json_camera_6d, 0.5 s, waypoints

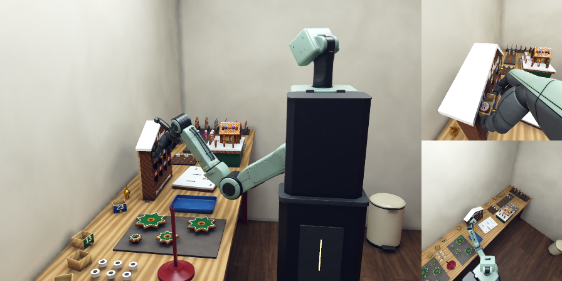R -249 57 1745, -56 77 32, 17 -28 95, 33, tips 19 20 148, 19 91 150, 8 54 76, -13 51 67. Base. Camera 1611, -2 -96 -28
{"arm": {"position": [-0.249, 0.057, 1.745], "rotation": [-0.813, -0.582, -0.027, 0.166, -0.276, 0.947], "gripper": 0.033, "thumb": [0.019, 0.020, 0.148], "index": [0.019, 0.091, 0.150], "middle": [0.008, 0.054, 0.076], "ring": [-0.013, 0.051, 0.067]}, "base": [0.000, 0.000, 0.000]}

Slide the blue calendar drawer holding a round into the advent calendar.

{"arm": {"position": [-0.248, 0.057, 1.745], "rotation": [-0.812, -0.583, -0.029, 0.165, -0.276, 0.947], "gripper": 0.039, "thumb": [0.019, 0.015, 0.149], "index": [0.019, 0.097, 0.150], "middle": [0.008, 0.053, 0.077], "ring": [-0.013, 0.051, 0.067]}, "base": [-0.001, 0.000, 0.000]}
